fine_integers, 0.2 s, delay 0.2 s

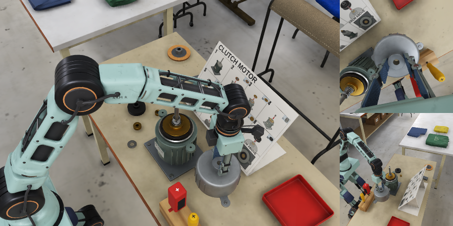R 546 -157 232, 1 1 -100, -32 -95 -1, 43. Base. Camera 141 -516 1130, 33 52 -79, 84 -54 0
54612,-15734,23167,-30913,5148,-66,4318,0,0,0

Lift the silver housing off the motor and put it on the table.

54607,-16200,13985,-30701,6563,-26,3225,-2,0,0
